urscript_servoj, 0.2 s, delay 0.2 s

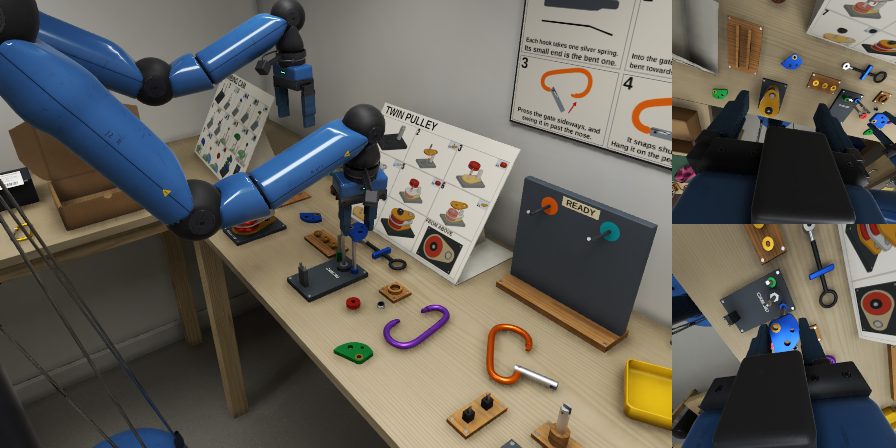R joints 11 25 85 11 -109 -79, 583 -274 136, 6 18 -98, 95 -32 0, 41. L joints -17 52 63 0 -115 17, 664 36 271, 0 0 -100, 0 -100 0, 94. Torso joints 805. Base. Camera -1 -965 652, 53 69 -49, 78 -63 -4
servoj([0.2001, 0.4441, 1.4892, 0.2006, -1.9056, -1.3711]) # right
rq_move(143) # right
servoj([-0.2994, 0.9027, 1.1074, -0.0006, -2.0095, 0.2990]) # left
rq_move(0) # left
set_torso([0.805])
set_base([0.000, 0.000, 0.0000])

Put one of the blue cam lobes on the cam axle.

servoj([0.1519, 0.4526, 1.4723, 0.2238, -1.9037, -1.4466]) # right
rq_move(166) # right
